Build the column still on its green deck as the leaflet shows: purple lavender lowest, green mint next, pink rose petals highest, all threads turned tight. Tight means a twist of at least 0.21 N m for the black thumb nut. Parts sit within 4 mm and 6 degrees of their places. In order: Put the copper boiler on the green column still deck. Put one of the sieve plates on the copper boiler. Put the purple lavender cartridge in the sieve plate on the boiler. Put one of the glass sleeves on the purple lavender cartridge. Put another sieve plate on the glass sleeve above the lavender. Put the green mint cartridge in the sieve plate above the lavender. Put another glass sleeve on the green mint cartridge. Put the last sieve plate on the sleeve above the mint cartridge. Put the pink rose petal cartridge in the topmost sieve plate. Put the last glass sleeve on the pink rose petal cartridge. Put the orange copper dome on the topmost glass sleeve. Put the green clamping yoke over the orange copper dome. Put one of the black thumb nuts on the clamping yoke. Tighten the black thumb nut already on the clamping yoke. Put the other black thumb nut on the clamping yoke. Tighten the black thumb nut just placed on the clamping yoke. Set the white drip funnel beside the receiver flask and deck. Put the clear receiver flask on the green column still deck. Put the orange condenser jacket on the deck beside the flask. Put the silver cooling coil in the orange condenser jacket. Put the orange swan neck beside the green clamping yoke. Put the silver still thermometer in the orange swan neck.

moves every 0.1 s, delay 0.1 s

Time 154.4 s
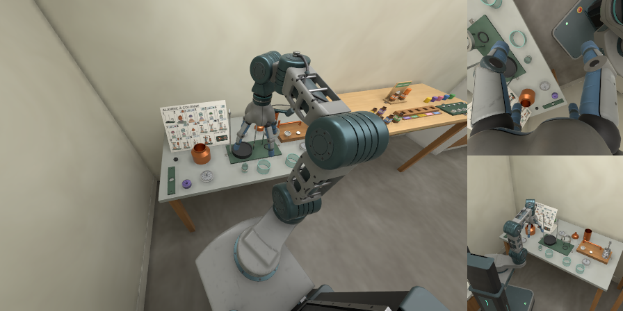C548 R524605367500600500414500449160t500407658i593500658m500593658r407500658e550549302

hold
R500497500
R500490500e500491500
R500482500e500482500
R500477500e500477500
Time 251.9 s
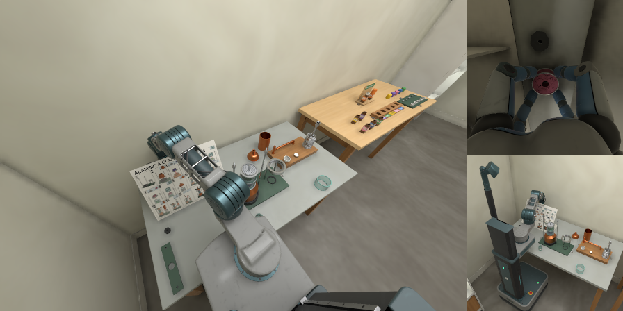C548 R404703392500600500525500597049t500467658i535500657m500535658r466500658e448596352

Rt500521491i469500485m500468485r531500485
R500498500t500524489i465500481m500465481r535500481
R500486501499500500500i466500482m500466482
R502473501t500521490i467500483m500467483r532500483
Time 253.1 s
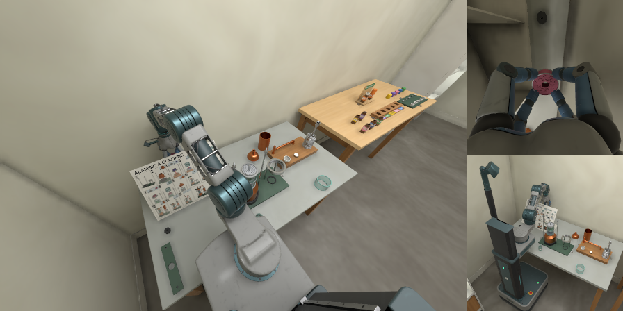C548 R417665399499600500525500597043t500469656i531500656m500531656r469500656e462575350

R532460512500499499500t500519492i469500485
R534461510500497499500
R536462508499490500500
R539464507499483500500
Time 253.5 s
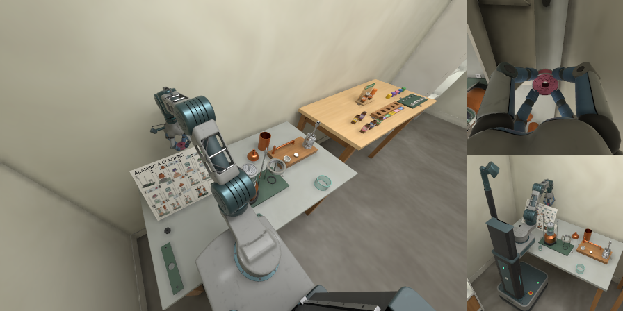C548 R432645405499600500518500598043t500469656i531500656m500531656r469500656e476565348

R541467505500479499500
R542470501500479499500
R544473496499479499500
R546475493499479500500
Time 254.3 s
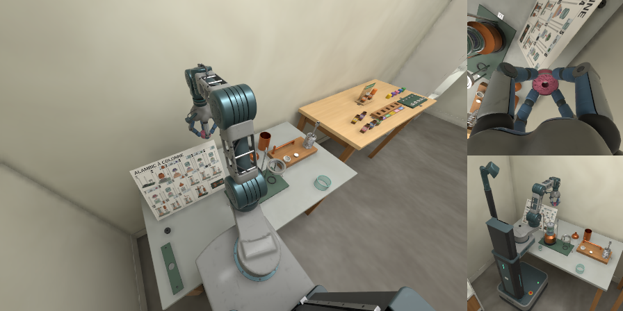C548 R468625400499600500461499592043t500469656i531500656m500531656r469500656e500552337

R545494473500479499500
R544497469500480500500
R542499468499480500500
R541501467499479499500i470500485m500470485r530500485e533499468
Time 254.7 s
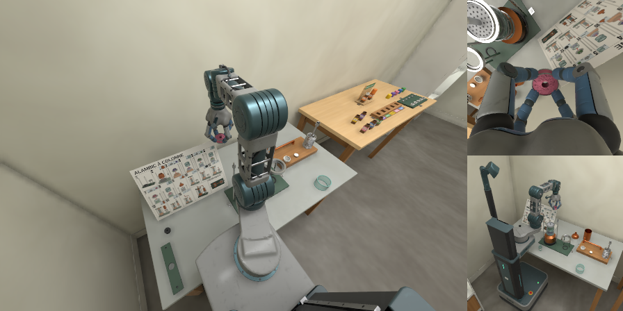C548 R488623388499600501435499576043t500469656i531500656m500531656r469500656e514549323

R540503466499479499500
R539504464499479499500
R538505464499479500500
R537507464499479500500
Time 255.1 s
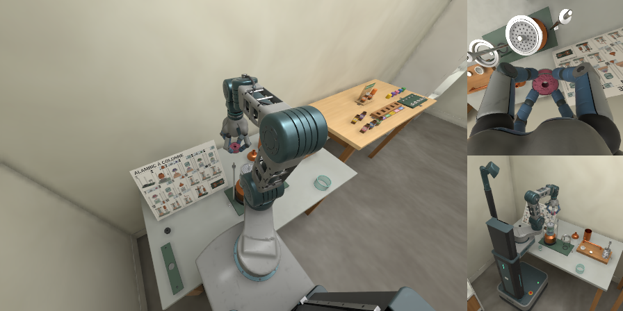C548 R504624373500600501415499552043t500469656i531500656m500531656r469500656e528549308

R533508467499482499500
R526509473499485499500
R517510482499489500500
R510511490499494500500
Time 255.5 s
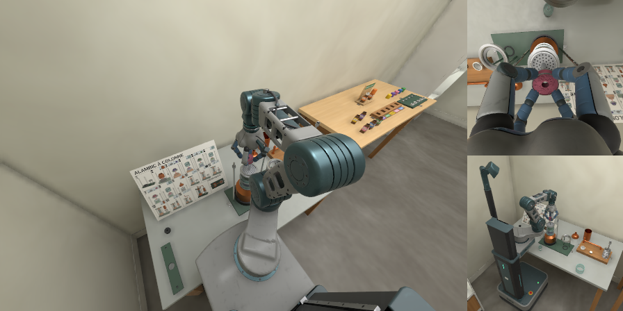C548 R517628360500600500404500529043t500469656i531500656m500531656r469500656e539554293

R503507496
hold
hold
hold
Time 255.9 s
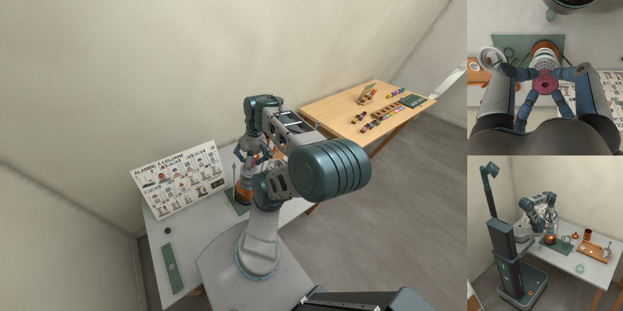C548 R519630358500600500403500526043t500469656i531500656m500531656r469500656e540554290

R500500500
R501502500
R501504500
R501505500
R500505500
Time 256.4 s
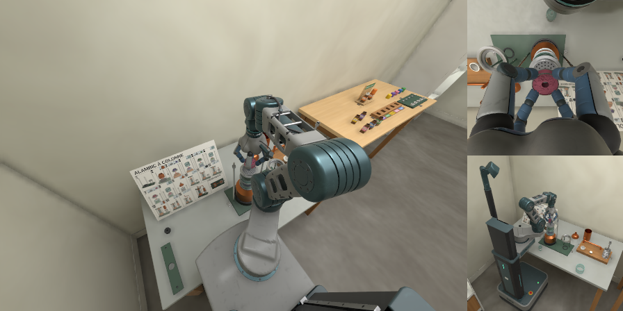C548 R519631358500600500403500526043t500469656i531500656m500531656r469500656e540554290

R500506500
R500506500
R500505500
R500505499
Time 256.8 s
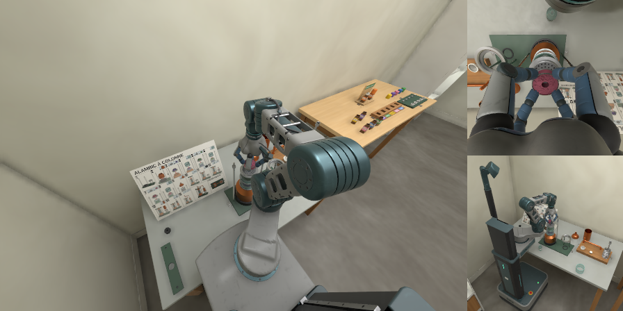C548 R519634358500600500403500526043t500469656i531500656m500531656r469500656e540554291

R500506500
R500506500
R500505500
R500505500
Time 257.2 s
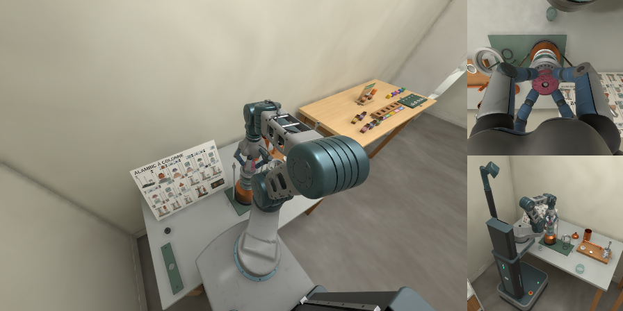C548 R519636358500600499403500526043t500469656i531500656m500531656r469500656e540554291

R500506500
R500506500
R500505500
R500505500
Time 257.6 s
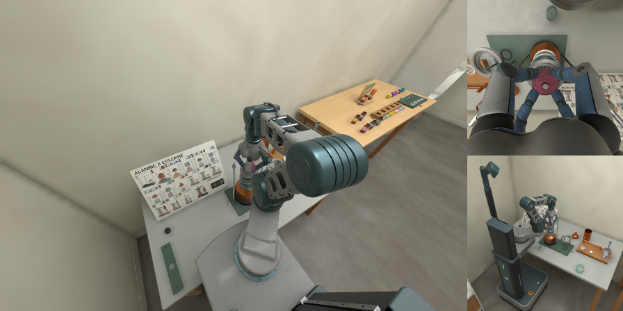C548 R519639358500600500403500526043t500469656i531500656m500531656r469500656e539553292

R500506500
R500505500
R500503500
hold
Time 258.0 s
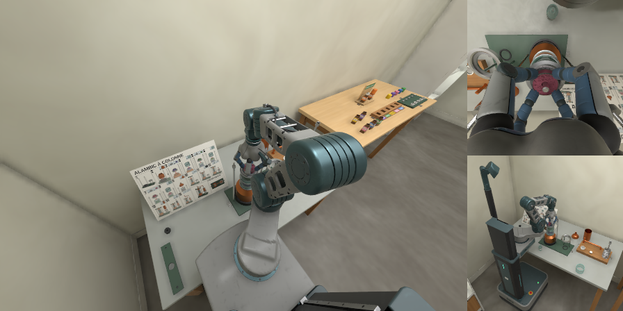C548 R519641358500600500403500526043t500469656i531500656m500531656r469500656e539553293

hold
Rt500509497i484500494m500484494r516500494
R500500500t500499500i499500500m500499500r499500500
Rt500498500i502500500m500502500r498500500
Rt500496500i504500500m500504500r496500500
Rt500492500i508500500m500508500r491500500
Rt500491500i509500500m500509500r490500500
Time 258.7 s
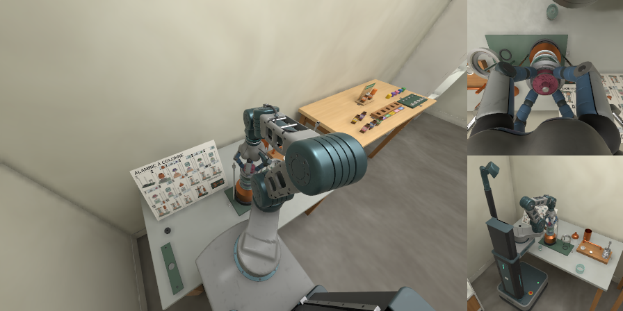C548 R519641358500600500403500526050t500465656i535500657m500535657r466500657e539553293

Rt500494501r493500501
R500498500t500494501i506500501m500507501r494500501
R501492500t500484501i516500501m500516501r484500501
R503485502t500477500i523500500m500523500r477500500
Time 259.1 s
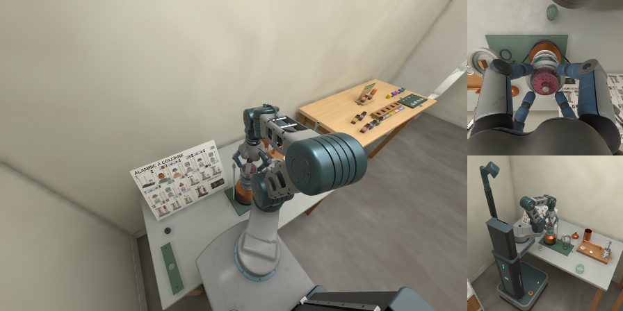C548 R519640358500600499403500526069t500456657i544500657m500544657r456500658e539553293

R513486508m500519500
R525491515
R536495520
R543496523
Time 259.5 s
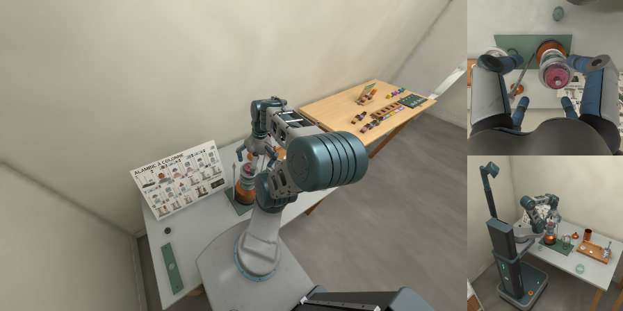C548 R527635363499600499403500525111t500435657i565500657m500565658r435500658e539552293

R547498524
R548500523
R549502522
R549504520501500499500
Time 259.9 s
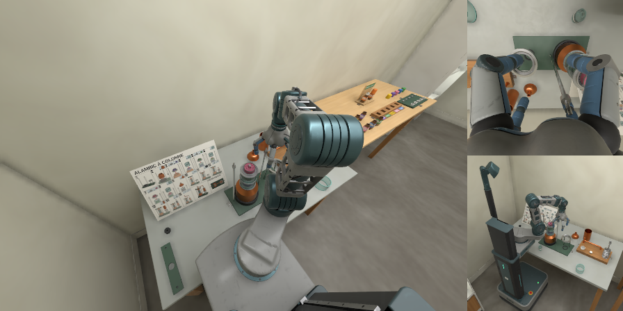C548 R549635374499600499403499525112t500434657i565500657m500565658r435500658e542549306

R550506516
R551509513
R551513508
R550517503
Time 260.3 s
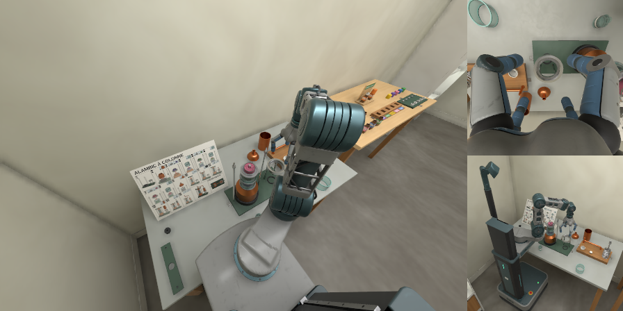C548 R568638379499600499403499525112t500434657i565500657m500565658r435500657e548549314

R548522497
R546525493
R544528491
R542530491
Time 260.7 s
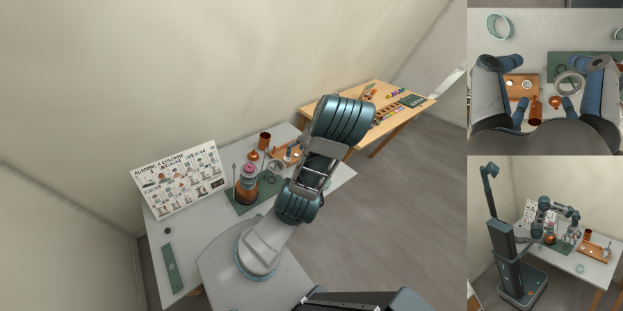C548 R589647378499600499403499525112t500434657i565500657m500565658r435500657e558550320

R542531492
R542532493
R541533495
R541534497
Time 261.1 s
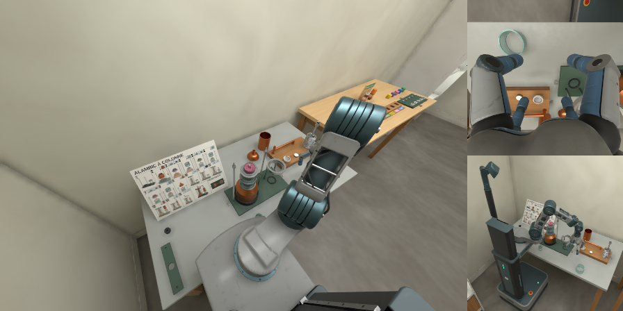C548 R607661374499600499403499525112t500434657i565500657m500565658r435500657e570555326

R541534499
R540534500
R538533502
R535531502
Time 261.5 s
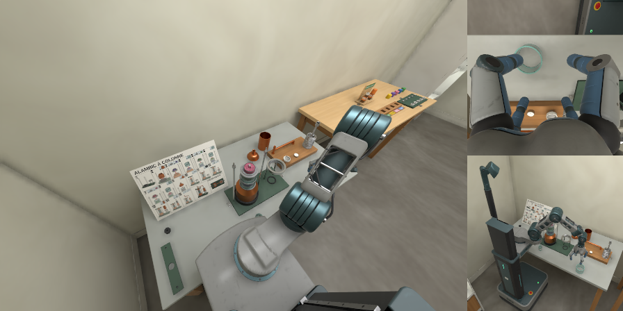C548 R624676374499600499403499525112t500434657i565500657m500565658r435500657e584565332

R527526502
R518520502
R508511502
hold
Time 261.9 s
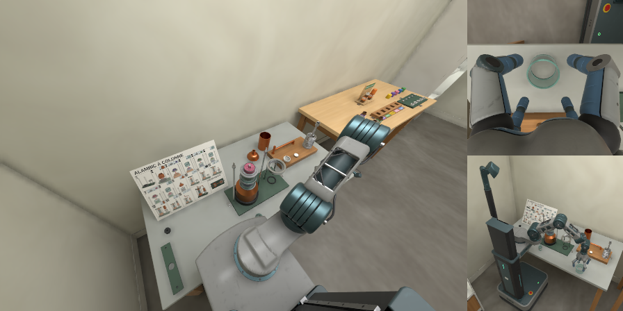C548 R635686374499600499403499525112t500434657i565500657m500565658r435500657e594575336

hold
hold
hold
R500500500
R500507501t500505500i494500500m500496500r505500500
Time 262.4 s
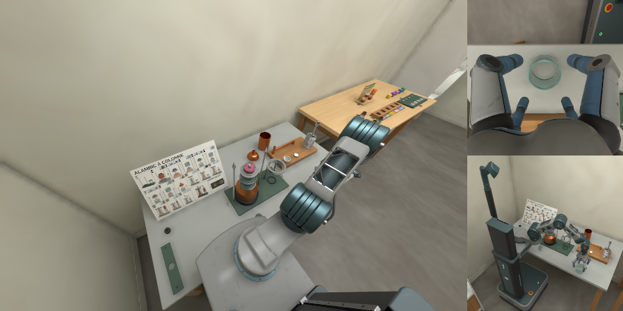C548 R635686375500600500403500525112t500434657i565500657m500565658r435500657e594576336

R501520502
R501528502t500505500m500496500r505500500
R500528501t500503500i496500500m500496500r504500500
R499519501t500509499i487500499m500487499r513500499
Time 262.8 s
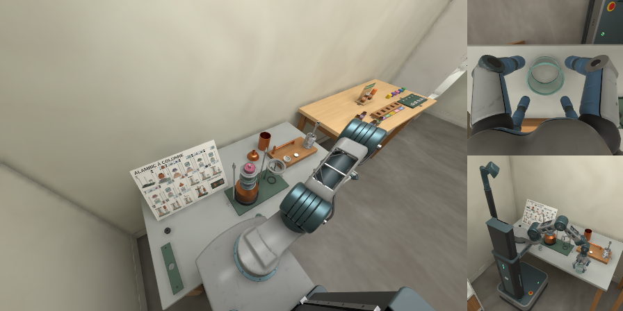C548 R635693375500600499403500525104t500439657i560500657m500562658r439500658e596580338

R499508501t500501500i500500501m500498500r501500500
R500502500i503500500
Rm500505500
Ri503500500
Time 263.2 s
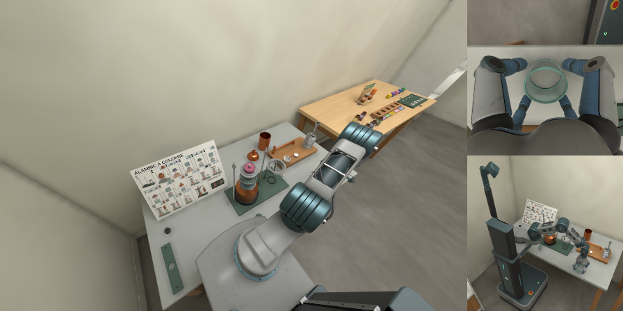C548 R635699375500600500403500525095t500442657i557500658m500557658r443500657e597583340

Rt500512500i488500500m500488500r512500500
Ri488500500m500488500r512500500
Rt500512500i488500500m500488500r512500500
Rt500504499i493500499m500493499r507500499
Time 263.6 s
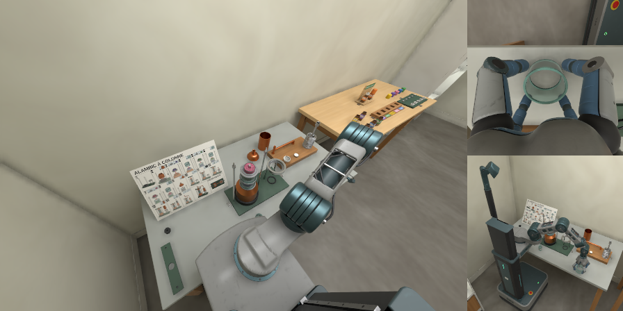C548 R635699375500600500403500525082t500450657i551500658m500551658r449500658e597583340

Rt500513497i479500495m500479495r520500495
Rt500523493i465500488m500465488r534500488
R499492500t500525492i463500486m500462485r537500486
R499479500t500522493i466500487m500464487r534500487
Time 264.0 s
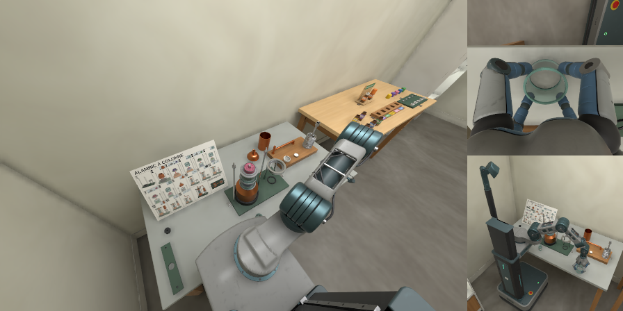C548 R635698375500600500403500525074t500455657i547500657m500547657r454500657e597583340

R495465502t500520494i468500489m500467488r531500489
R488456504t500518495i470500490m500469490r530500490
R479454507i471500490m500470490r528500490
R472456509500500500500t500517495i472500491r528500491
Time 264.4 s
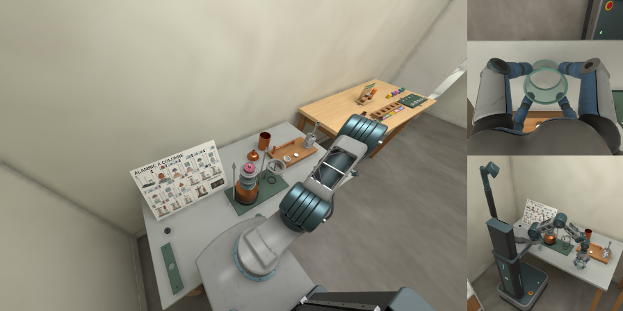C548 R632683376500600500403500525074t500455656i547500657m500547657r454500657e592575337

R467459510m500471490r527500491e473475491
R464462512
R461465512
R458468513
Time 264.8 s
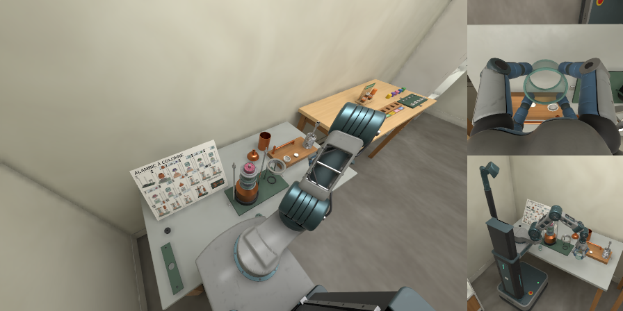C548 R617666381501600501403501525074t500455656i547500657m500547657r454500657e580563334

R457470512
R457471511
R455472512
R454474512
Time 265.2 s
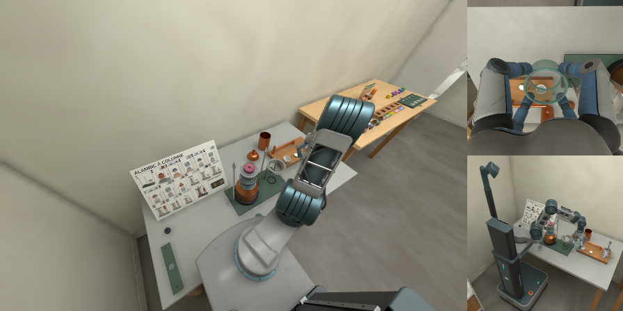C548 R599653386501600501403501525074t500455656i547500657m500547657r454500657e567556330

R454475511
R453475510
R453476509
R453476508
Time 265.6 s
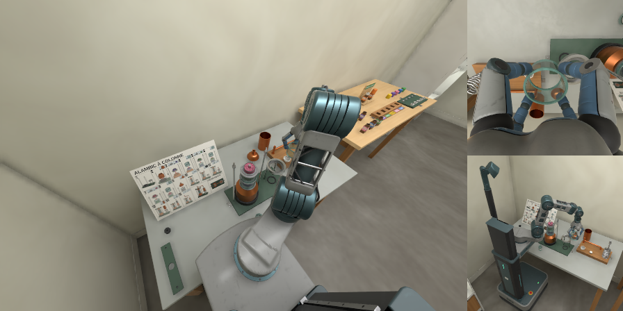C548 R579642391501600500403501526074t500455656i547500657m500547657r454500657e556552327

R453476506
R452476505
R452476502
R453475499
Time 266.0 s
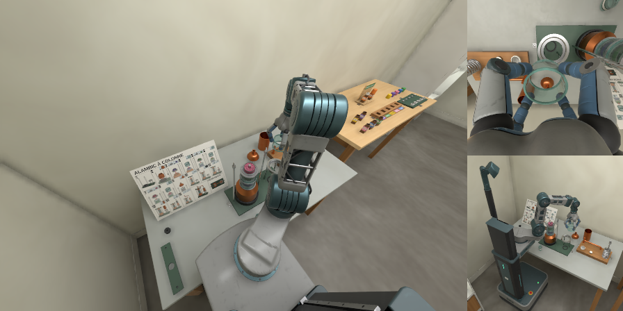C548 R558632393501600500403501525074t500455656i547500657m500547657r454500657e546550324

R454475495
R454475491
R455476486e490499484
R457477480
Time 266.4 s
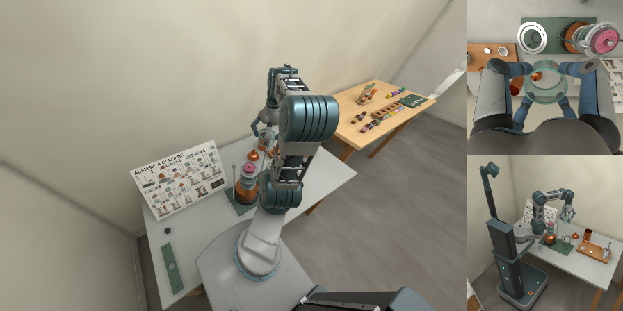C548 R538621390501600500403501525074t500455656i547500657m500547657r454500657e539549319

R461481472
R464486465
R472495459
R481507455
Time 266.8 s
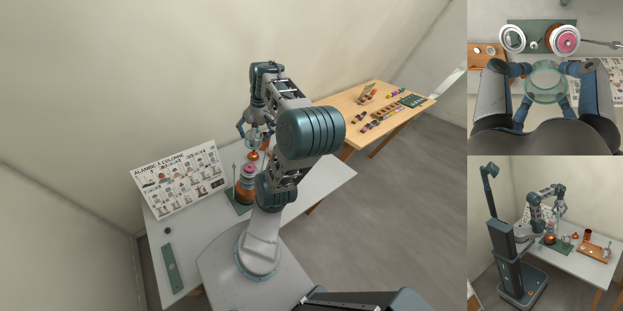C548 R522614377501600501403500525074t500455656i547500657m500547657r454500657e536549308

R490518457
R498524463
R502526474
R503524486
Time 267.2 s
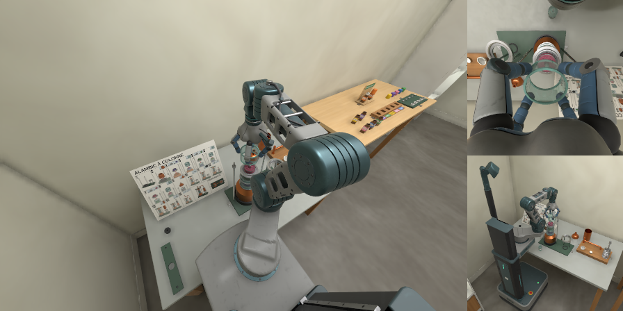C548 R518622361501600501403500525074t500455656i547500657m500547657r454500657e541553293

R502523494
R501523498
R500518500
hold
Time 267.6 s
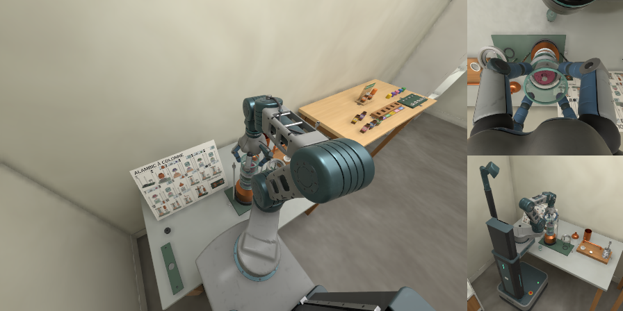C548 R519632358500600500403500525074t500455656i547500657m500547657r454500657e542554290

R500501500t500517496i472501491r527501491
Ri472501491r527501491
Ri472501491r527501491
R501501500i472501491r527501492
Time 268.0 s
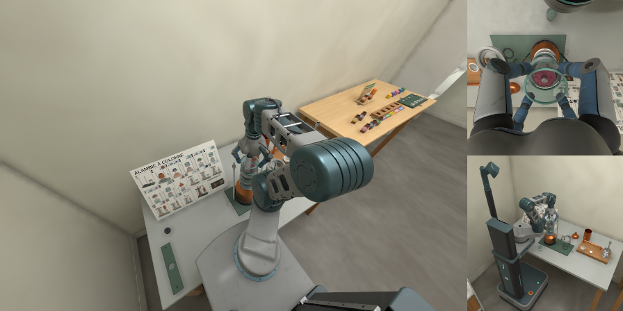C548 R519633358500600500403500525074t500455657i547500657m500547657r454500657e541554291

R502503501i472501491r527501492
R501504501t500516496i472501491m500471491r527501492
R501504500i473501492r527501492
R500504500i473501492r527501492
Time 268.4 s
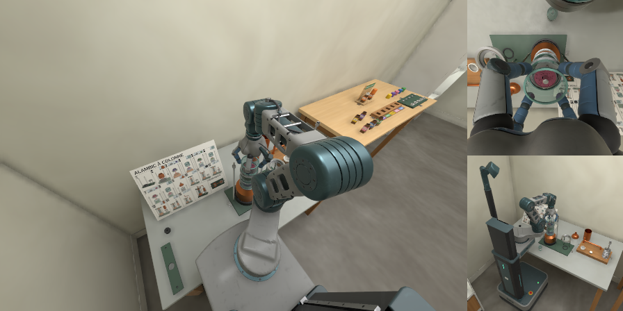C548 R519634358500600500403500525074t500455657i547500657m500547657r454500657e541554291

R500504500i473501492r527501492
R500504500i473501491r527501492
R500504500i473502491r527502492
R500503500i473502491r527502492
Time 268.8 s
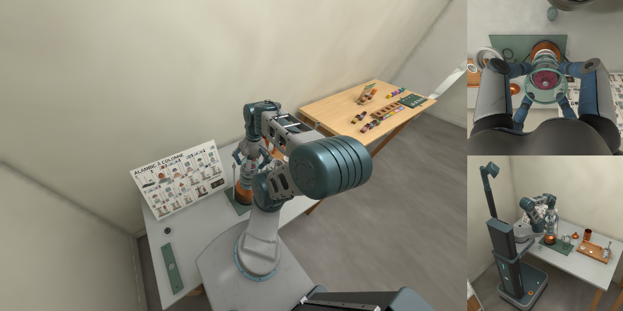C548 R519636358500600500403500525074t500455657i547500657m500547657r454500657e541554291

Ri473502492r527502492
Ri472502492r527502492
Ri472502492r527502492
Ri472502491r527502491
R500501500t500508499i486501497m500485497r514501497
R500500500t500499500i499500500m500499500r500500501
Rt500498500i502500500m500502500r498500500
Rt500496500i504500500m500504500r496500500
Rt500490500i510500500m500510500r489500499
Rt500483501i517500500m500517500r482500500
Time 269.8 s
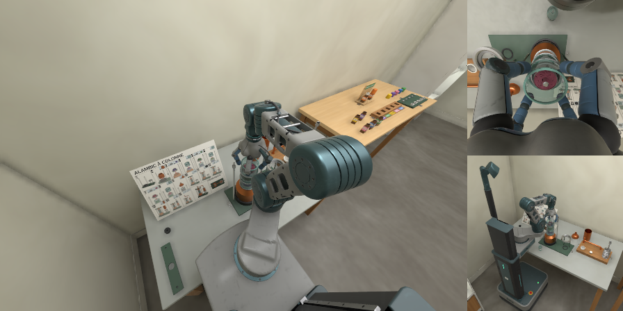C548 R519636358500600500403500525079t500452657i549500657m500550658r451500658e541554292

Rt500487500i513500500m500513500r486500500
Rt500493500m500507500r492500500
Rr498500500
R500494500t500512500i488500500m500488500r512500500
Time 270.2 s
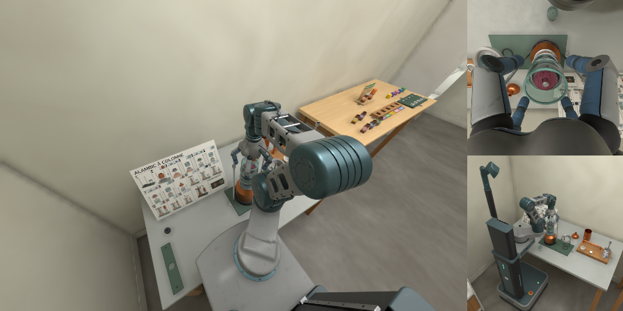C548 R519636358500600500403500525109t500436657i564500657m500564658r436500657e541554292

R500483500
R499476502t500512500i488500500m500489500r512500500
R498476505t500512500i488500500m500488500r512500500
R495478514t500512500i488500500m500488500r512500500
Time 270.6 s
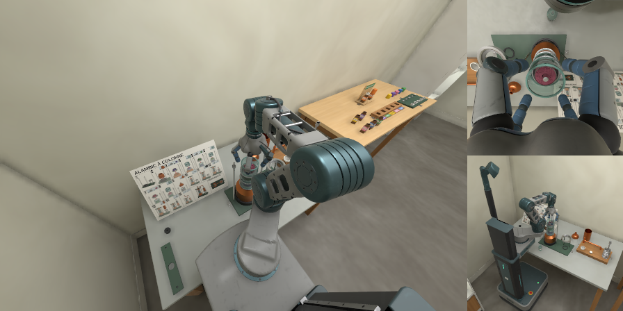C548 R519630359500600501403500525087t500448657i553500657m500554658r446500658e541554291

R492479527t500512500i488500500m500487500r512500500
R492486538t500504499i494500499m500494499r506500499
R495498544t500514496i479500494m500479493r521500493
R500511546t500504499i494500498m500493498r507500498
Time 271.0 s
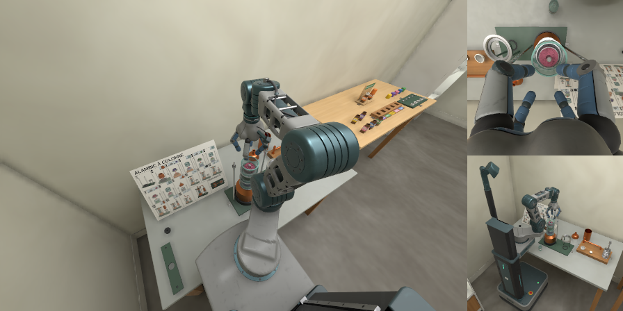C548 R517622369500600500403500525061t500461657i541500657m500541658r459500658e537551300

R504521545t500511497i483500495m500482494r518500495
R507527543t500494502i507500503m500507503r493500503
R510531540t500494502
R511533538
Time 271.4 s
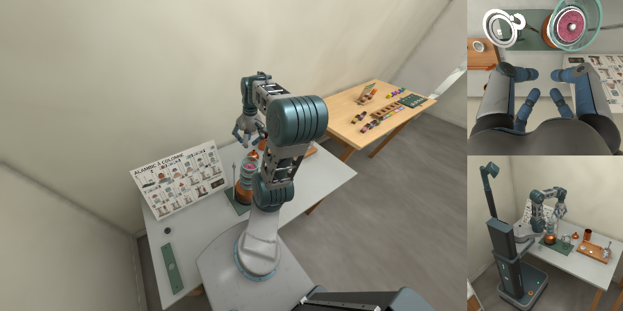C548 R518629388500600499403500525038t500470655i527500654m500527654r473500654e532548319

R512535537
R513537535
R514537534
R514537533
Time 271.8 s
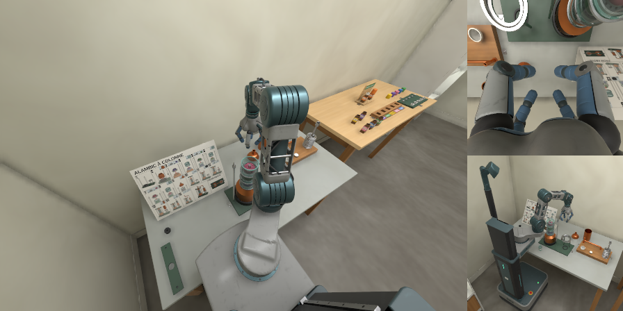C548 R523644404500600499403500525055t500463657i537500657m500537657r463500657e530552338

R514538532
R515539532
R515540531
R514539529
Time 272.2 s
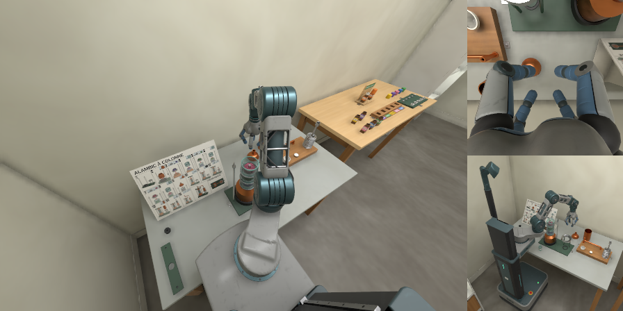C548 R529660418500600499403500525056t500463657i537500657m500537657r463500657e531561355

R513537527
R511533522
R508527516
R505517509
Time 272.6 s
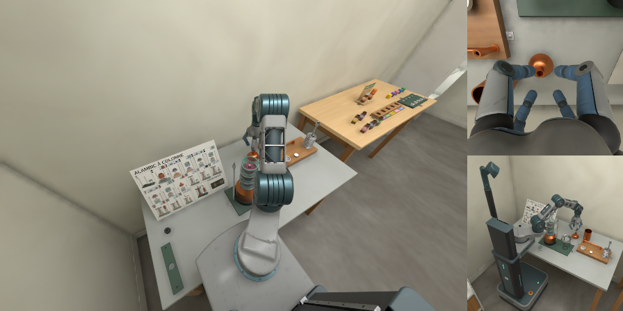C548 R534675429500600499403500525056t500463657i537500657m500537657r463500657e533573368

hold
R501501501
R500500500
hold
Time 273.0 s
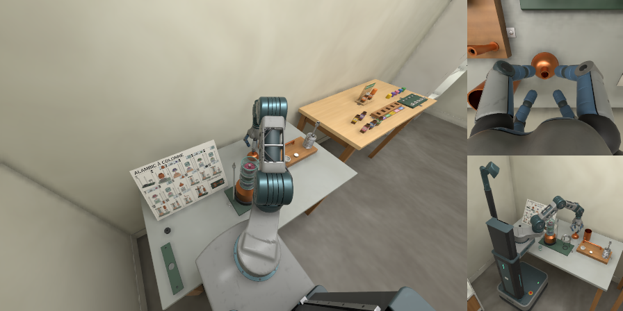C548 R535680432500600500403500525056t500463657i537500657m500537657r463500657e534576370

R500507500t500504500i495500500m500496500r504500500
R500520501
R500529501t500504500i495500500m500496500r504500500
R500529501i497500499m500497499r503500499
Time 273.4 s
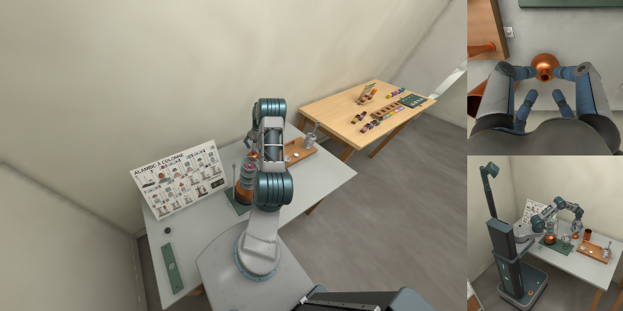C548 R535685432500600500403500525049t500466657i533500657m500534657r466500657e534578372

R500520500t500509497i486500495m500485495r514500495
R499509500t500503499i495500499m500495499r505500499
Rt500508497i487500495m500487496r512500496
Rt500496502i507500503m500507503r494500503
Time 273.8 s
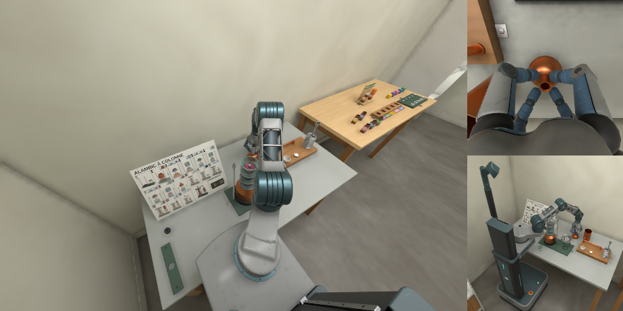C548 R535693432500600500403500525034t500472656i525500655m500525655r474500655e534583375

Rt500496502m500507503
Rt500506502i496500503m500496503r504500503
Rt500510501i491500501m500491501r509500501
Rt500512500i489500500m500488500r511500500
